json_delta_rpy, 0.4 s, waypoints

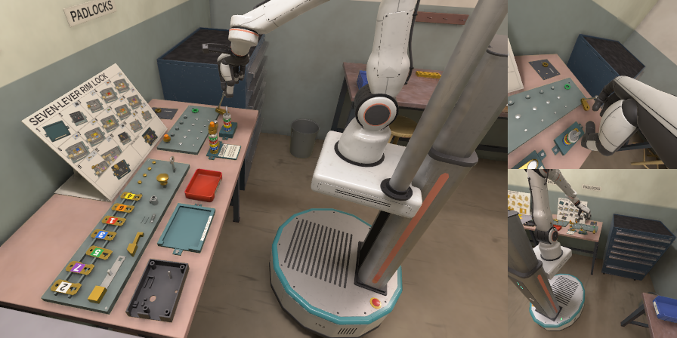R 592 -33 984, 6 3 -100, 60 -80 2, 16, tips 24 40 154, 24 93 156, 9 62 106, -14 57 94, -30 55 84. Base. Camera 148 850 1443, 26 -72 -65, -93 -36 3

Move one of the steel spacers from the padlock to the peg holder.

{"arm": {"position": {"x": -15.6, "y": 24.8, "z": -17.5}, "rotation": {"roll": -1.3, "pitch": 2.8, "yaw": 6.5}, "thumb": {"thumb_x": 0.1, "thumb_y": -0.1, "thumb_z": 0.0}, "index": {"index_x": 0.0, "index_y": -0.4, "index_z": -0.6}, "middle": {"middle_x": -0.1, "middle_y": 0.6, "middle_z": -0.1}, "ring": {"ring_x": -0.1, "ring_y": -0.3, "ring_z": -0.1}, "little": {"little_x": 0.3, "little_y": 0.0, "little_z": 0.0}}}
